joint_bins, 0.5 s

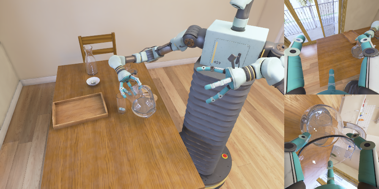R joints -17 49 37 89 -110 121 83, 319 -454 228, 32 81 -50, 58 25 78, 110, tips 0 -69 146, 48 21 148, -61 30 148. L joints 73 36 -52 141 -147 78 -43, 433 -22 519, 50 -79 -35, -70 -61 39, 142, tips 0 82 147, 71 -41 147, -71 -41 147. Torso joints 464. Camera 1119 88 1012, -66 -39 -64, -52 86 0

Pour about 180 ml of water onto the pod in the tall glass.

134 133 117 101 140 138 107 169 128 128 128 128 128 128 128 128 128 128 128 128 128 128 128 128 255 128 128 128 128 128 128 128 128 128 128
